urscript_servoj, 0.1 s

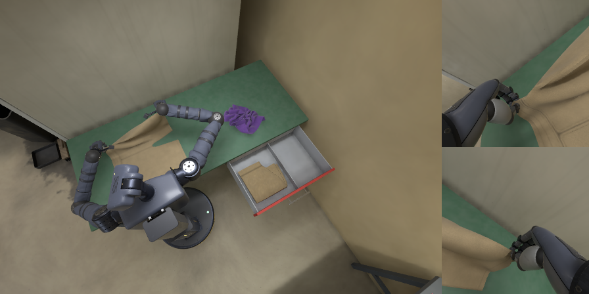R joints 88 60 -80 114 -123 76 -120, 572 -256 1014, 9 0 -100, 99 -6 9, 0, tips 16 49 121, 22 59 127, 2 53 124, -13 49 122, -28 51 110. L joints 43 36 -38 117 30 -92 43, 556 173 935, 9 0 -100, -99 6 -9, 0, tips 17 -50 119, 23 -63 127, 4 -58 125, -12 -52 122, -28 -53 109. Torso joints 654. Base. Camera -258 -191 2183, 32 -21 -92, -54 -84 1
servoj([1.5409, 1.0420, -1.3908, 1.9820, -2.1471, 1.3210, -2.1006]) # right
rq_move(255) # right
set_thumb([0.016, 0.049, 0.121]) # right
set_index([0.022, 0.059, 0.127]) # right
set_middle([0.002, 0.053, 0.124]) # right
set_ring([-0.013, 0.049, 0.122]) # right
set_little([-0.028, 0.051, 0.110]) # right
servoj([0.7580, 0.6278, -0.6597, 2.0469, 0.5228, -1.6082, 0.7434]) # left
rq_move(255) # left
set_thumb([0.017, -0.050, 0.119]) # left
set_index([0.023, -0.063, 0.127]) # left
set_middle([0.004, -0.058, 0.125]) # left
set_ring([-0.012, -0.052, 0.122]) # left
set_little([-0.028, -0.053, 0.109]) # left
set_torso([0.654])
set_base([0.000, 0.000, 0.0000])

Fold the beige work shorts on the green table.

servoj([1.5418, 1.0468, -1.3889, 1.9910, -2.1529, 1.3202, -2.0957]) # right
set_thumb([0.021, 0.079, 0.101]) # right
set_index([0.019, 0.032, 0.114]) # right
set_middle([0.004, 0.043, 0.119]) # right
servoj([0.7581, 0.6285, -0.6588, 2.0514, 0.5232, -1.6116, 0.7455]) # left
set_thumb([0.020, -0.076, 0.102]) # left
set_index([0.019, -0.033, 0.113]) # left
set_middle([0.005, -0.045, 0.119]) # left
set_little([-0.027, -0.053, 0.109]) # left
set_base([0.000, 0.000, 0.0001])
